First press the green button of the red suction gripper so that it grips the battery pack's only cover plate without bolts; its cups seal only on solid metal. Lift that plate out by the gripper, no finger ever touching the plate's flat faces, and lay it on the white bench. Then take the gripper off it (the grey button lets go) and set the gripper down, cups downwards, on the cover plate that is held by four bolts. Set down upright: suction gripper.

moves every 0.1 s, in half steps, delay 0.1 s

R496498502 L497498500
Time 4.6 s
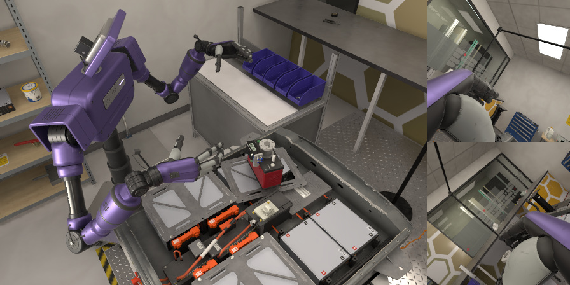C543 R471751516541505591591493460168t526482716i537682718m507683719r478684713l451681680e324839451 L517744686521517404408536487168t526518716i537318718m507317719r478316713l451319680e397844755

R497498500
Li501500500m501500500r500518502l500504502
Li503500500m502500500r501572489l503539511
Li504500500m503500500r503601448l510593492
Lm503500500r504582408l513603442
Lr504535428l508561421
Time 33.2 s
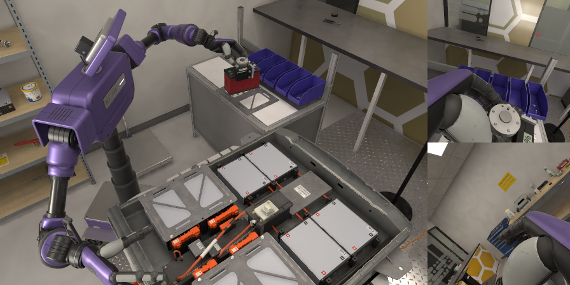C543 R437751382593505535535493407168t526481716i537682718m507683719r478684713l451681680e289836449 L533773734558569458444496417057t520458717i541373719m511376719r482426598l461427589e386754821

L462456403494520500500e576564458
L462458403496520499500e575558456
L462460403494520498500e573552452
L460462402496520499500e577548451
L462466401496520499500e578544446
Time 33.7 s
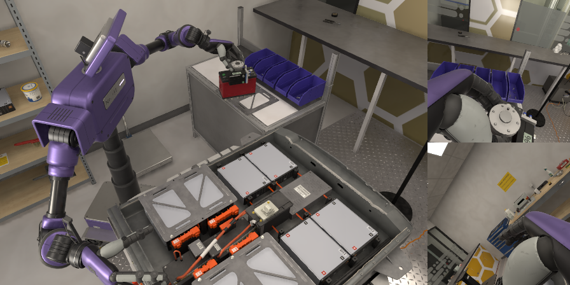C543 R437751382594505535535493407168t526481716i537682718m507683719r478684713l451681680e289836449 L523765708550569448433494426057t520457717i541373719m511376719r482426598l461427589e401766813

L463468399496520499500e577540442
L462470398494522500500e574536439
L460474399496522499500e572532435
L460478399497520500500e572528435
L462476401497520500500e569524436
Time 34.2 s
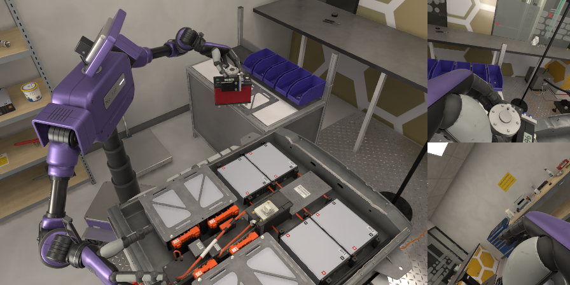C543 R437751382594505535535493407168t526481716i537682718m507683719r478684713l451681680e289836449 L514761681541569440422493438057t520457717i541373719m511376719r482426598l461427589e419773799

L460476399497520500500e567522431
L460478399496520499500e562520429
L462478401496520499500e556518432
L462480403497518500500e555516431
L462480403497518500500e552514428
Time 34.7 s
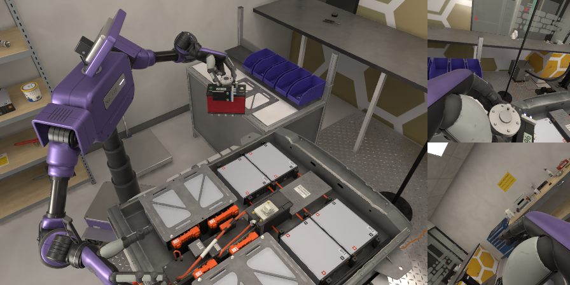C543 R437751382594505535535493407168t526481716i537682718m507683719r478684713l451681680e289836449 L504758653531569435413493451057t520457717i541373719m511376719r482426598l461427589e437777781

L460482402497520500500e546514432
L460482402497520500500e543514429
L462482403496518499500e539514428
L461482405496518499500e533512431
L461486405497518500500e532512430
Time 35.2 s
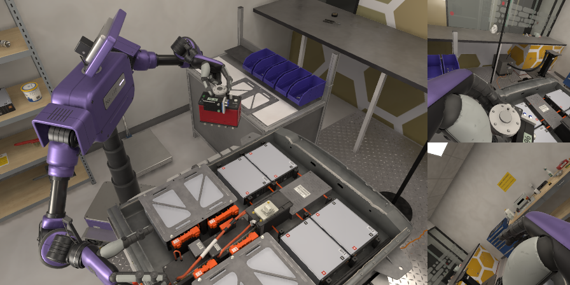C543 R437751382594505535535493407168t526481716i537682718m507683719r478684713l451681680e289836449 L495757628521569431407493464057t520457717i541373719m511376719r482426598l461427589e451777759

L462484403496518499500e528512429
L463486405496516499500e523514430
L462486403496516499500e521512433
L461486405496518499500e516512432
L461486405497518500500e515514434
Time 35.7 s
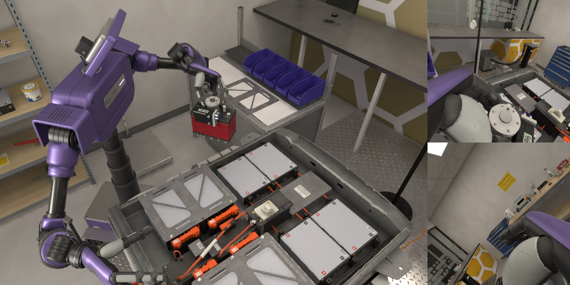C543 R437751382594505535535493407168t526481716i537682718m507683719r478684713l451681680e289836449 L484757598509569429402493481057t520457717i541373719m511376719r482426598l461427589e460776737

L463486405494516500500e511512433
L465486403494516500500e510512437
L463486405496516499500e508512436
L463486405496516499500e504512435
L463486405494516500500e501512438
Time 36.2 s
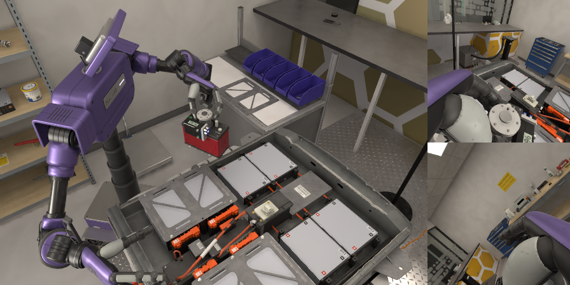C543 R437751382594505535535493407168t526481716i537682718m507683719r478684713l451681680e289836449 L475757573498570428400492496057t520457717i541373719m511376719r482426598l461427589e465775715

L462488406494516500500e498514438
L463490405493516499500e501496450
L463490405494514498500e506472466
L464490408494514498500e503482460
L464492408494514500500e496504449
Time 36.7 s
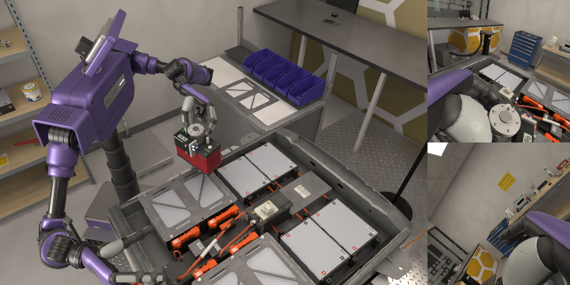C543 R437751382594505535535493407168t526481716i537682718m507683719r478684713l451681680e289836449 L465758542485570430401492513057t519457717i541373719m511375719r482426598l461427589e466769696

L465498406494514500500e490516441
L466498405493514499500e487518441
L467498410493514499500e486516443
L467498416494512500500e485518447
L472498428493508499500e486516456
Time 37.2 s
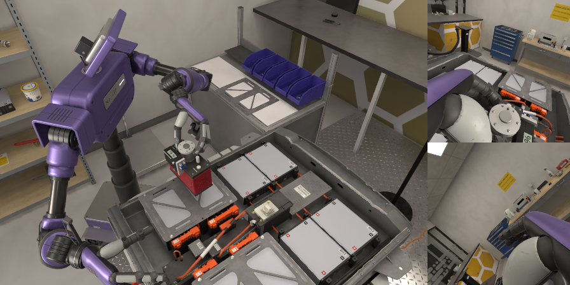C543 R437751382594505535535493407168t526481716i537682718m507683719r478684713l451681680e289836449 L455761515474570434405492529057t520457717i541373719m511375720r482426598l461427589e464767676

L479496445493506499500e493504475
L486492467e500498494
L492486491494500500500e502504507
L498486506494498500500e503510515
Le501514514
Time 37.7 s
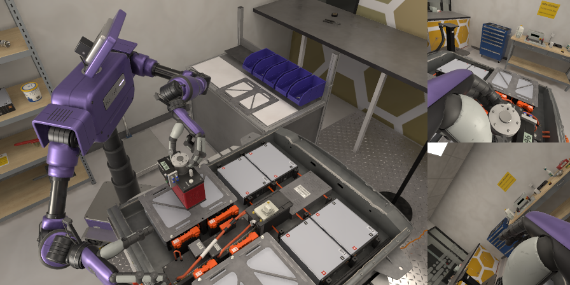C543 R437751382593505535535493407168t526481716i537682718m507683719r478684713l451681680e289836449 L449763501469570435407492536057t520457717i541373719m511375720r482426598l461427589e462765667

hold
L496494505e501514511
L496512505e500524516
L498524506497500503500e497536519
L499528507e496540517
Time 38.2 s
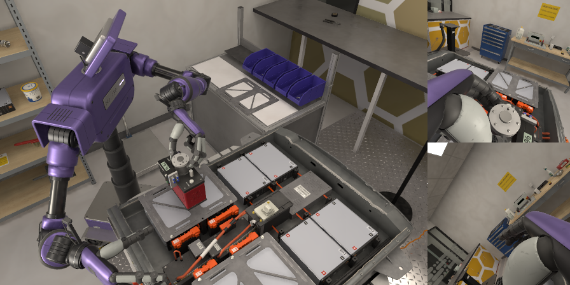C543 R436751382593505535536493407168t526481716i537682718m507683719r478684713l451681680e289836449 L450765501470569434407493535057t520457717i541373719m511375720r482426598l461427589e462767668

L498522506497500503500e497534519
L495514503e498524514
L496508505e499518513
L498506506e499516513
L498504506499500502500e498516511
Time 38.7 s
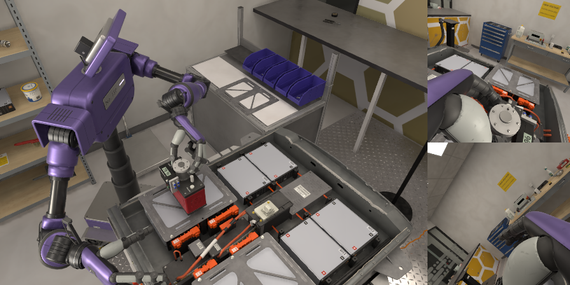C543 R436751382593505535536493407168t526481716i537682718m507683719r478684713l451681680e289836449 L450774501469567433407492535057t519457717i541373719m511375720r482426598l461427589e461774670

L498496506e499510510
L496494505e500506506
Le500504506
hold
L493500502t504485497i500506499m500508498
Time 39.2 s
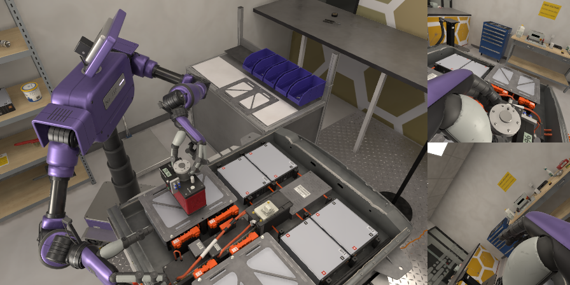C543 R436751382593505535535493407168t526481716i537682718m507683719r478684713l451681680e289836449 L450776501468567433407491535057t520457717i541373719m511375719r482426598l461427589e460776671

L490496502t500499500i500501500m500501500l500500501
L490494505t500501500i500499500m500499500l500500501
L492494506t500503500i500498500m500498500l501500500
L495496509t501504500i500497500m500497500l501500500
L496498510t502508500i500496499m500496499r500501503l501501502
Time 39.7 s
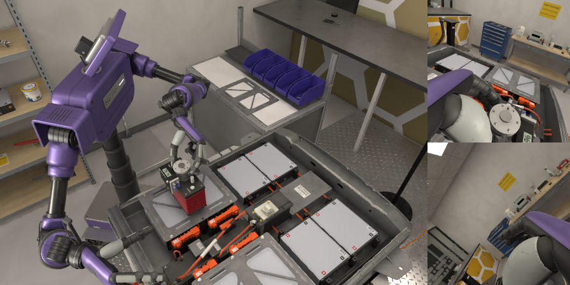C543 R436751382593505535536493407168t526481716i537682718m507683719r478684713l451681680e289836449 L450775502468567433407491535062t520459717i541369720m511372720r482426598l461427590e460775671

L500498518t504506500r500501506l501503506
L508498533t504504500r500502505l502503509e508504536
L515496547t503501500i501501500m500501500r500503511l501501506e511504549
L519492554t502500500r500502508l500499505e509506553
L524486552i500502500r500501508l500500503e508504552
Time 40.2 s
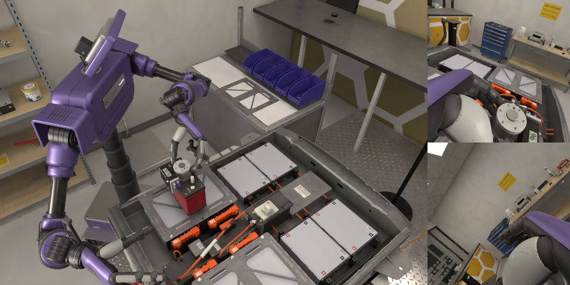C543 R436751382593505535536493407168t526481716i537682718m507683719r478684713l451681680e289836449 L452774508469567432407492535074t525466717i541364719m511368719r482429607l462430598e462775678

L532480549i500503500l501500503e509496548
L540470548i500505500r500500503l501501502e510486546
L552458547l501501502
L556452546
L553454543l501501502
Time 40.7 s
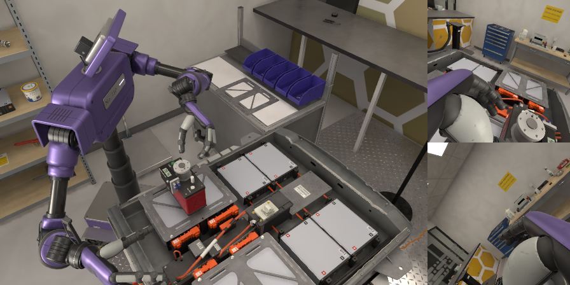C543 R436751382593505535536493407168t526481716i537682718m507683719r478684713l451681680e289836449 L462767522469566432407492535071t526466717i542370719m511369719r483430615l462431603e465773691

L544460535
L535468527
L520480517
L506490508
hold
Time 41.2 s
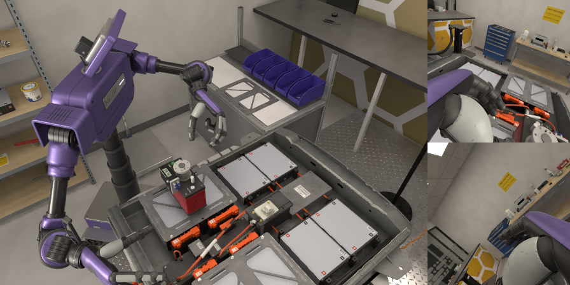C543 R436751382593505535535493407168t526481716i537682718m507683719r478684713l451681680e289836449 L474758530467567433407491536070t526466717i542370719m511369719r483430615l463432604e467767698

hold
hold
hold
hold
L497502500
L500504500
